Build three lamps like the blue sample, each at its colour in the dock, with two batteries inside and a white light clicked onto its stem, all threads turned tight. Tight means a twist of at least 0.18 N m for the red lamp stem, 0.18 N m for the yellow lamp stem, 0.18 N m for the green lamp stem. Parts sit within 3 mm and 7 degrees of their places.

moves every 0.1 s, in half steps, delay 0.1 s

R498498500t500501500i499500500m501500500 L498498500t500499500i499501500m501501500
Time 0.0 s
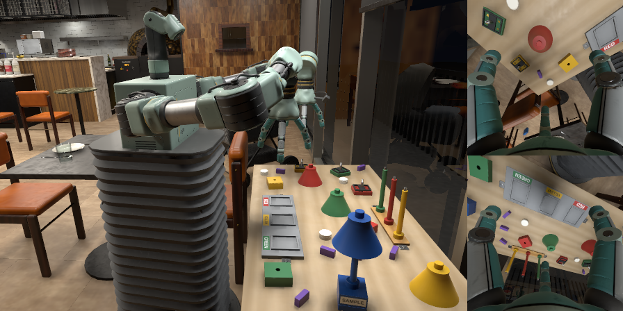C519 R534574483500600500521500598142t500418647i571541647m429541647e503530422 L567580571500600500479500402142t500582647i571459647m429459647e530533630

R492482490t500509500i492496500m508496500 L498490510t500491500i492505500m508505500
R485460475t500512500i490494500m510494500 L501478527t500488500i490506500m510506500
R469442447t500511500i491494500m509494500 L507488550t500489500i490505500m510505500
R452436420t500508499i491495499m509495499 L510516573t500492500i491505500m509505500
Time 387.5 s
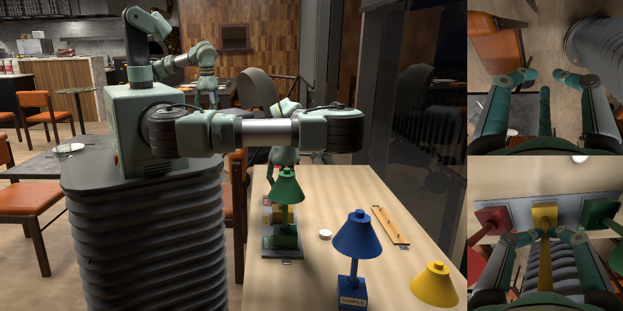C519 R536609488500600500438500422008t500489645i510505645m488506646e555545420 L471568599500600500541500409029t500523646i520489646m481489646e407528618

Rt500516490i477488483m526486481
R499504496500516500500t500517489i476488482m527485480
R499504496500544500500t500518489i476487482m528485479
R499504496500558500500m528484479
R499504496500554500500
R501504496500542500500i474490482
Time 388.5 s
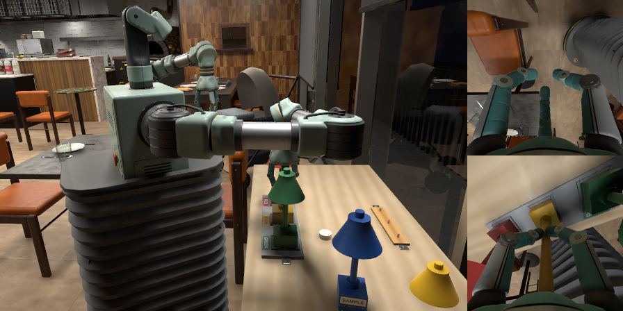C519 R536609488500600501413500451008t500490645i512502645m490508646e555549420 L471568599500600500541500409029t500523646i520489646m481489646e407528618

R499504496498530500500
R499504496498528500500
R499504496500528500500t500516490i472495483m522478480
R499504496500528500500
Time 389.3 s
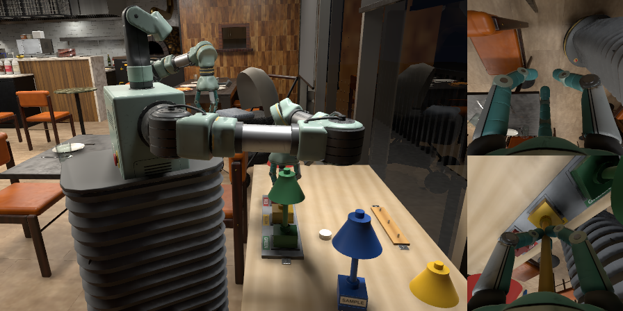C519 R536609488500600501402500480007t500490645i511501645m491510646e555551420 L471568599500600500541500409029t500523646i520489646m481489646e407528618

R498504498500504500500
Rt501516491i472500483m520473479
hold
Rt501512493i477497487m519480483
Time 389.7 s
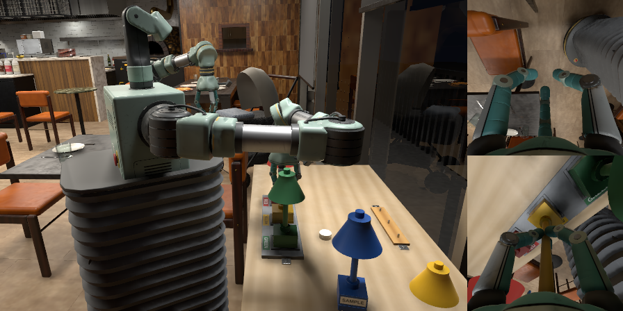C519 R536609488500600500401500483007t500490645i511501645m491510646e555551420 L471568599500600500541500409029t500523646i520489646m481489646e407528618

Rt500504498i492499497m506493496
Rt500499500i501500500m499500500
Rt500498500i502502500m498501500
Rt500497500i502503500m497501500
Rt500496500i503503500m496501500
Rt500487501i511510501m488504500
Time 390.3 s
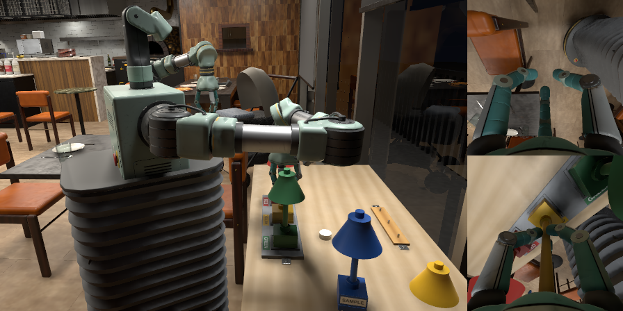C519 R536609488500600501401500484014t500487645i514503646m489512646e555551420 L471568599500600500541500409029t500523646i520489646m481489646e407528618

Rt500481501i515513501m483506500
R499504496m485505500
hold
Rt500496500i503503500
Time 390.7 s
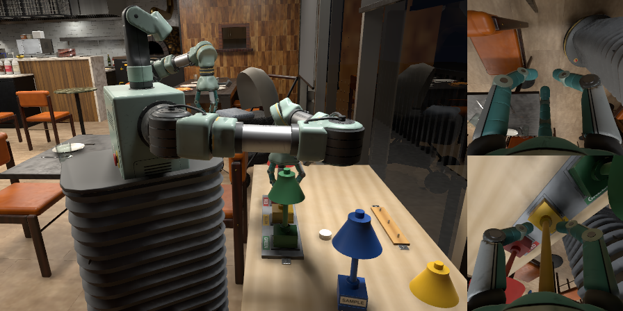C519 R536609488500600501401500484047t500468646i528515647m473517646e555551420 L471568599500600500541500409029t500523646i520489646m481489646e407528618

hold
R499500496
R499476496
R499444496
R498406498
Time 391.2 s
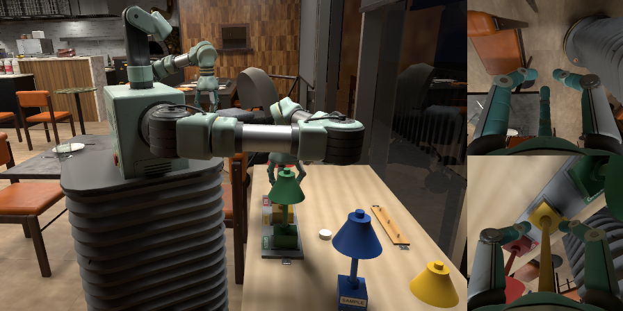C519 R536608488500600500401500484052t500466646i529516647m471517646e555551420 L472568599500600500541500409029t500523646i520489646m481489646e407528618

R498380498
R498368498
R508370500
R542410504500504500500
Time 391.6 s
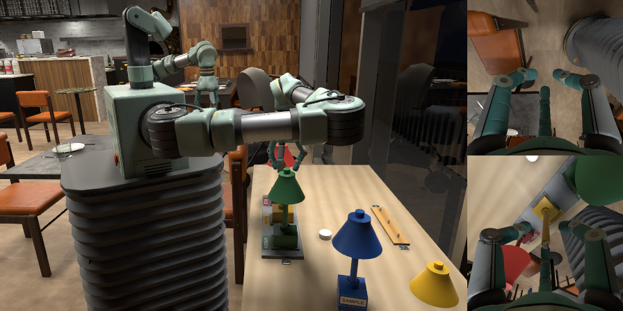C519 R536589488500600500401500484052t500466646i529516647m471517646e554540420 L471568599500600500541500409029t500523646i520489646m481489646e406528618

R580462509500506500500
R603520504500508500500
R609556493500508500500
R595582472500508500500
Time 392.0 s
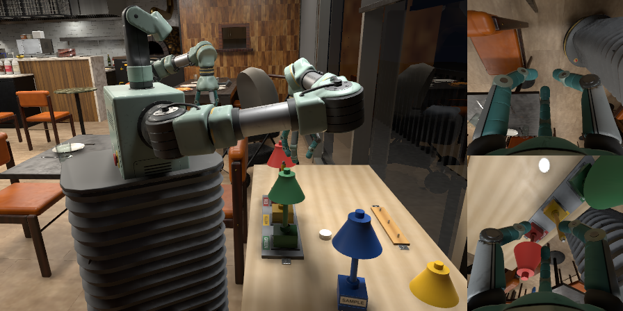C519 R549583489500600500401500487052t500466646i529516647m471517646e553532420 L471568600500600500541500409029t500523646i520489646m481489646e406528618

R579594452500508498500
R556600433500506498500
R539602422500506498500
R526602417500506498500
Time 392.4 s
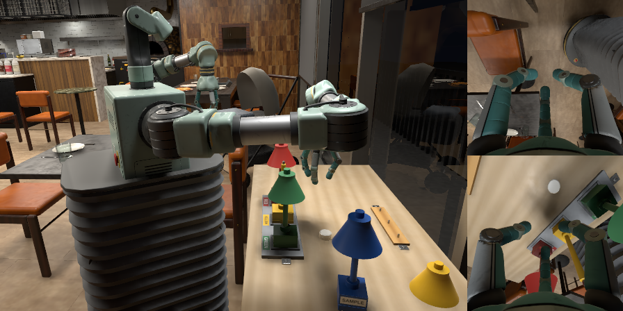C519 R562599482500600500400500491052t500466646i529516647m471517646e553541413 L472568599500600500541500409029t500523646i520489646m481489646e406528618

R518600420500506498500
R511592433
R506582448
R502568468500502500500
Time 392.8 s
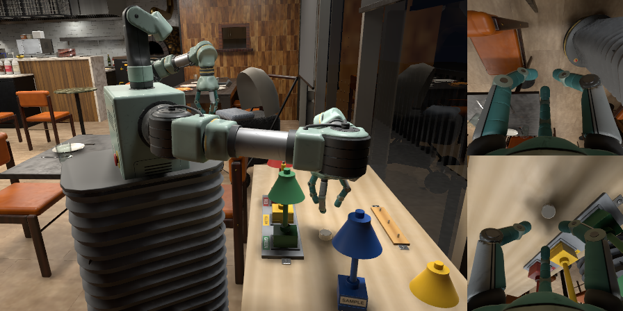C519 R565615469500600500400500494052t500466646i529516647m471517646e550551401 L472568599500600500541500409029t500523646i520489646m481489646e406528618

R499556484
R497536493
R498518498
hold
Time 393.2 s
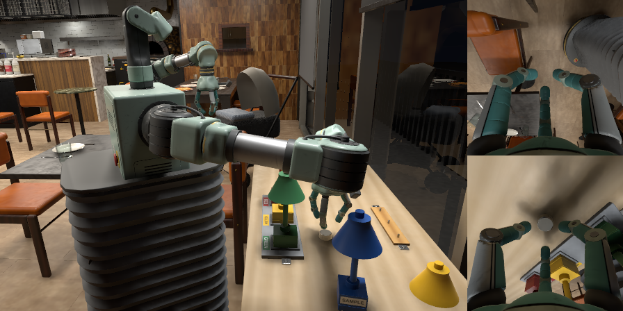C519 R565624466500600500400500495052t500466646i529516647m471517646e549556398 L472568599500600500541500409029t500523646i520489646m481489646e406528618

hold
hold
R496514497
R494530497
R495548495
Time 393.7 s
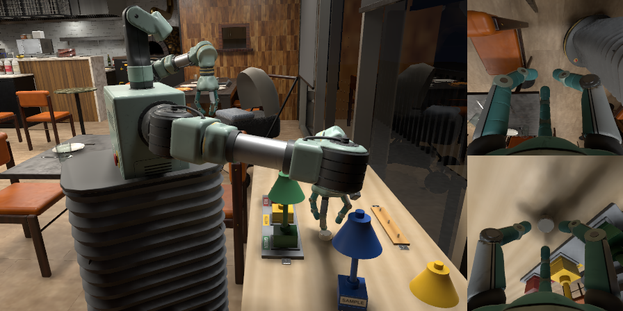C519 R565626466500600500400500495052t500466646i529516647m471517646e549557398 L472568599500600500541500409029t500523646i520489646m481489646e406528618

R496552497
R498544498
R500532500
hold
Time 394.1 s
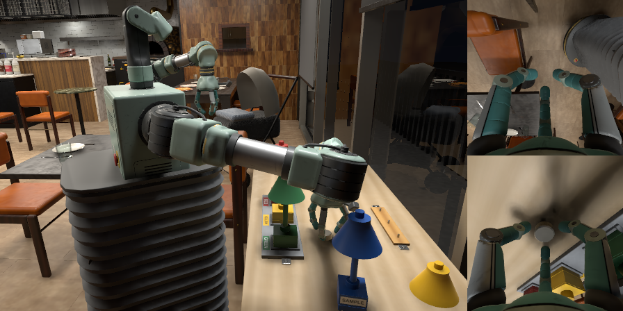C519 R565634466500600500400500495052t500466646i529516647m471517646e548561399 L472568599500600500541500409029t500523646i520489646m481489646e406528618

R498506498
hold
hold
hold
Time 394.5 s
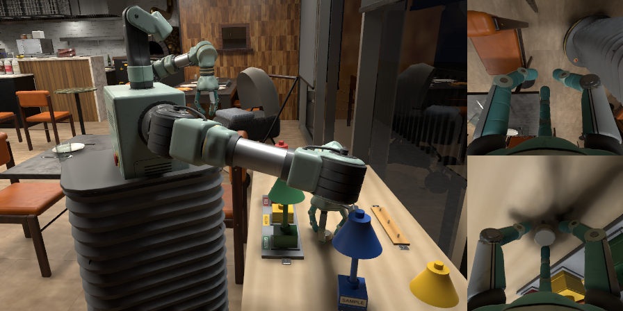C519 R565636466500600500400500495052t500466646i529516647m471517646e548563399 L472568599500600500541500409029t500523646i520489646m481489646e406528618

Rt500503500i496498500m503498500
Rt500504500m504497500
Rt500504500i495498500
Rt500504500i495498500m504497500
Rt500504500i496498500m504498500
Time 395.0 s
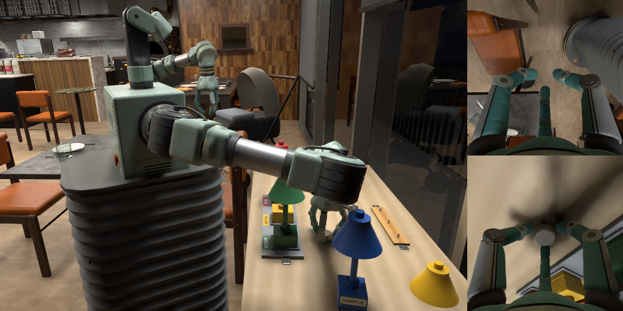C519 R565636466500600500400500495043t500470646i525515647m474515646e548563399 L472568599500600500541500409029t500523646i520489646m481489646e406528618

Rt500504500i496497500m504498500
Rt500504500i496497500m504498500
Rt500504500i496497500m504498500
Rt500504500i495498500m504497500
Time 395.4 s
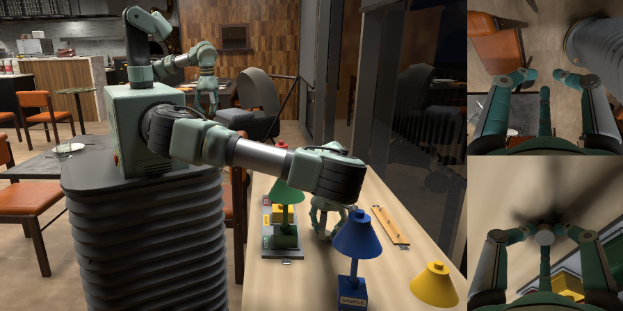C519 R565636466500600500400500495034t500475646i521512647m478513647e548563399 L472568599500600500541500409029t500523646i520489646m481489646e406528618

Rt500503499i494497498m505497498
Rt500511495i485492492m514491492
Rt500518492i477487486m523487487
Rt500519491i477486485m523487486
R498498500i478487486
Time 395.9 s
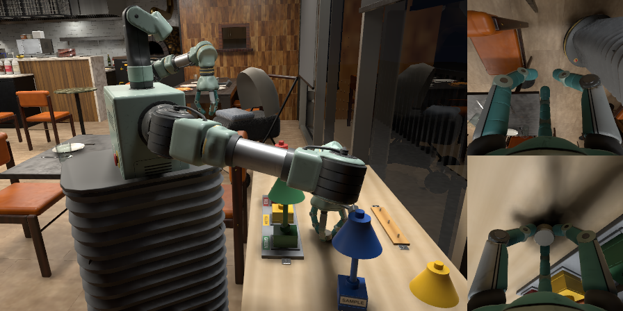C519 R565636466500600500400500495030t500476646i519511646m480511646e548563399 L472568599500600500541500409029t500523646i520489646m481489646e406528618

Ri478487487m522488487
Rm522488488
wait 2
R498470500
R496440499
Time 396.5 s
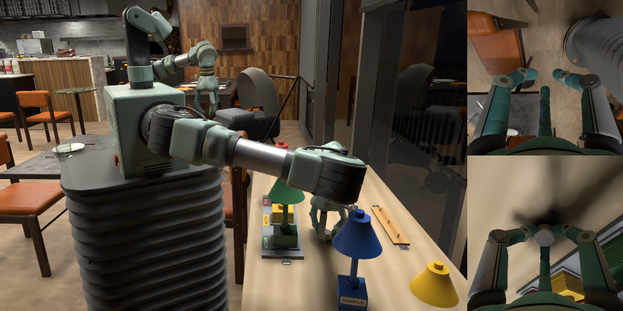C519 R565636466500600500400500495029t500476646i518511646m480511646e548563399 L472568599500600500541500409029t500523646i520489646m481489646e406528618

R491404504500500498500
R482384509
R475372515500500498500
R465368522500500498500i479486488
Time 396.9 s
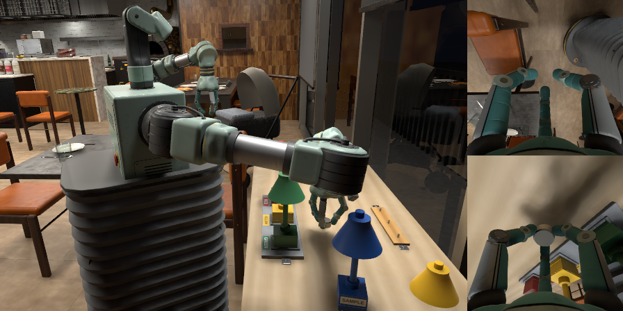C519 R563624467501600500400501495029t500476646i518511646m480511646e549556398 L472568599500600500541500409029t500523646i520489646m481489646e406528618

R458370527
R454372530500500498500
R449376533500500498500
R445378534498500498500
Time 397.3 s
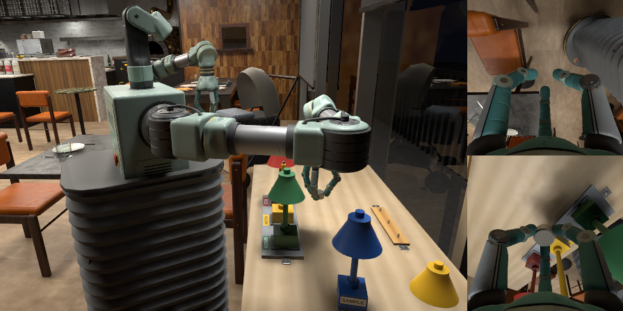C519 R558602471502600501400502495029t500476646i519510646m481511646e550545401 L472568599500600500541500409029t500523646i520489646m481489646e406528618

R441380540499500496500
R439384541
R435390542501500496500
R432400544
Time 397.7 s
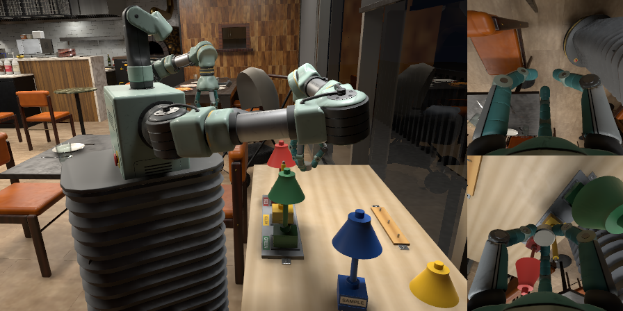C519 R549582478505600500400505495029t500476646i519510646m481511646e551533408 L472568599500600500541500409029t500523646i520489646m481489646e406528618

R435422542501500496500
R441448540
R458488527
R475516515
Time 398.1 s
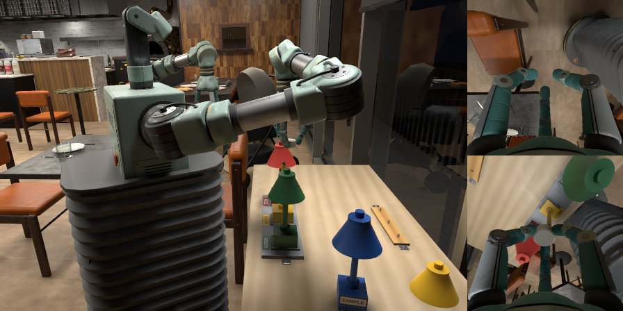C519 R538569486507600501400507495029t500476646i519510646m481511646e552524419 L471568599500600500541500409029t500523646i520489646m481489646e406528618

R489524504
hold
hold
hold
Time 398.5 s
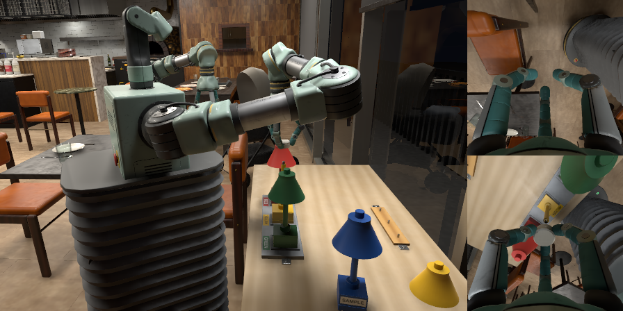C519 R535571488507600500400507495029t500476646i519510646m481511646e552526422 L472568599500600500541500409029t500523646i520489646m481489646e407528618

hold
R498526498
R498552498498500500500i478486487m521487488
R499562496
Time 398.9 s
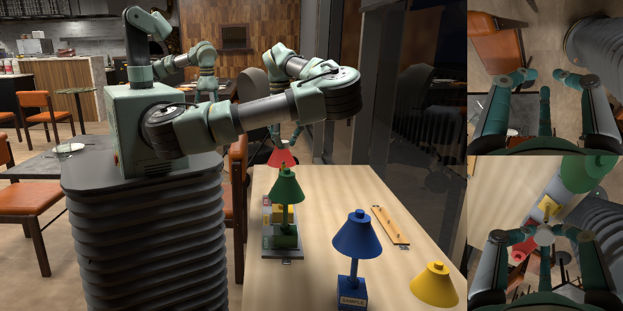C519 R535572488507600501400507495029t500476646i519510646m481511646e553526422 L471568599500600500541500409029t500523646i520489646m481489646e406528618

R498552498
R498536498
R498526498
R499518496
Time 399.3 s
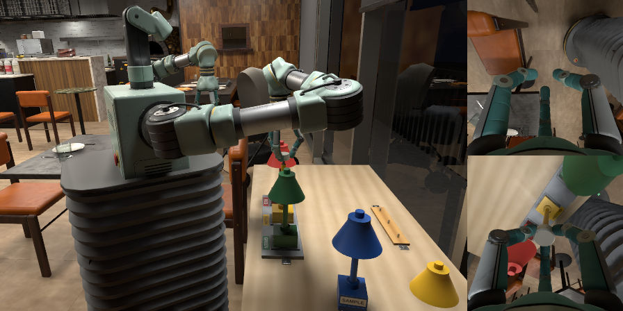C519 R535582488507600499400507495029t500476646i519510646m481511646e554532423 L472568599500600500541500409029t500523646i520489646m481489646e406528618

R499516496
R498518498
R498520498
R498524498i479487487m520488489
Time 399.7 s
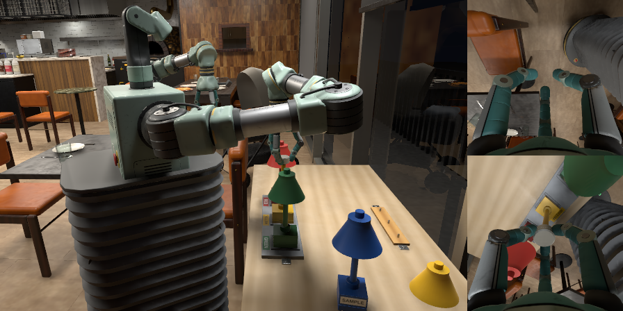C519 R535584488507600500400507495029t500476646i519510646m481511645e554534422 L471568599500600500541500409029t500523646i520489646m481489646e406528618

R501524496
R501520496
Rt500518492i477489488m521488489
R499510496
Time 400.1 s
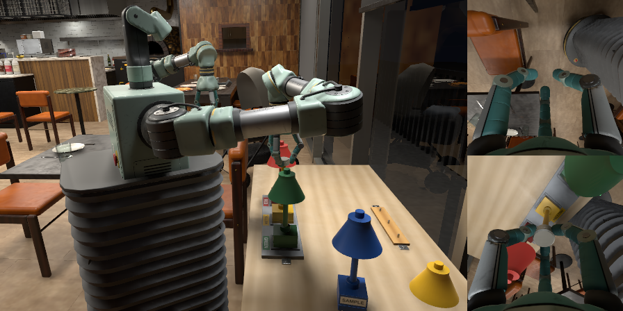C519 R535586488507600500400507495029t500476646i519509645m481510645e554535422 L471568599500600500541500409029t500523646i520489646m481489646e407528618

R501504496
R500500498
R498496498
hold
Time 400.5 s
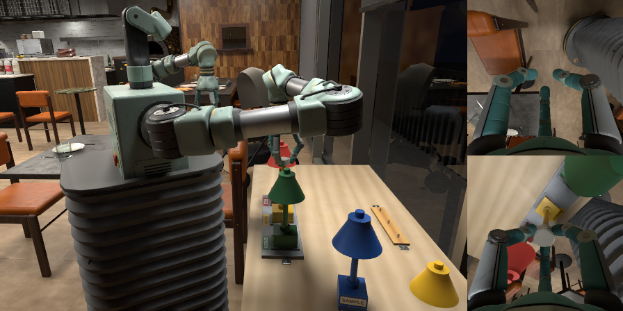C519 R535585488507600500400507495029t500476646i519510645m481511645e554535422 L472568600500600500541500409029t500523646i520489646m481489646e407528618

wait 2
Rt500509497i488493495m511493495
Rt500501500i499500500m501500500
Rt500499500i501501500m499501500
Rt500498500i502501500m498501500
Rt500497500i503502500m497502500
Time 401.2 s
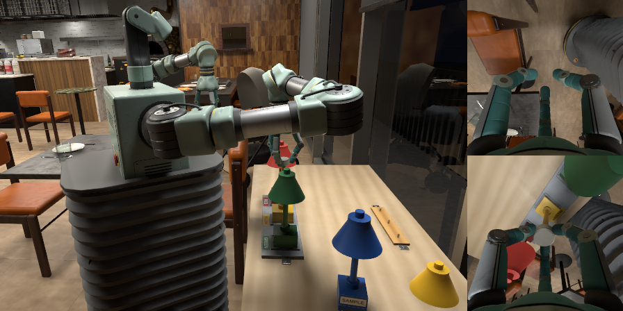C519 R535585488507600500400507495032t500474647i520511646m480511646e554535422 L471568599500600500541500409029t500523646i520489646m481489646e406528618

Rt500497500m497502500
hold
Ri503502500m497502500
Rt500499500i503503501m497502501
Rt500499500
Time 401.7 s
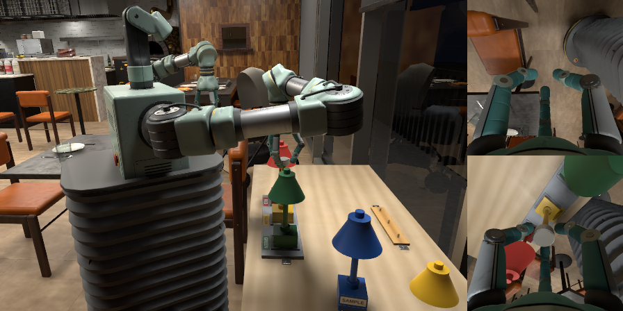C519 R535585488507600500400507495041t500470646i524513646m476514646e554535422 L472568599500600500541500409029t500523646i520489646m481489646e406528618

R501488496t500499500i502502500m498501501
R501470496
R511452486
R526444468
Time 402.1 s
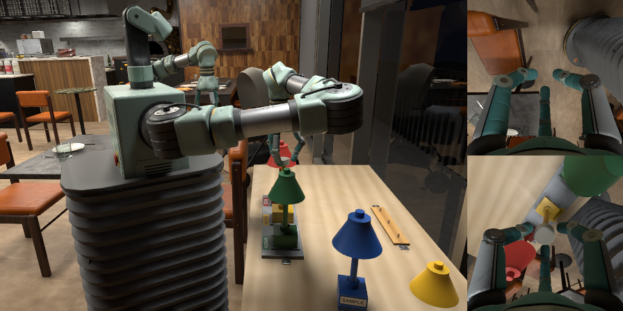C519 R535583488507600500400507495045t500469646i526515646m474515647e554534422 L472568599500600500541500409029t500523646i520489646m481489646e406528618

R550452442500500502500
R572470420
R587488407502500502500
R593500400502500502500
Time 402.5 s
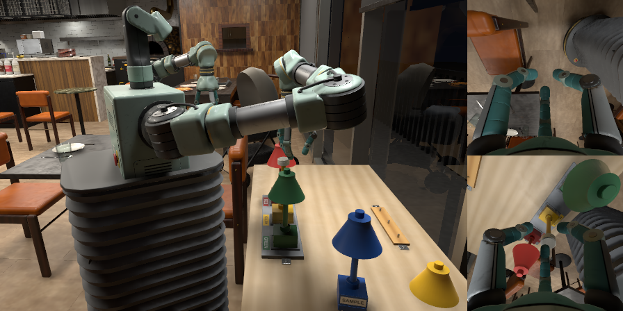C519 R544576479506600500400506495045t500469646i526515646m474515647e552529413 L471568600500600500541500409029t500523646i520489646m481489646e406528618

R595510400
R595514400500500502500
R594518402
R592520402500500502500
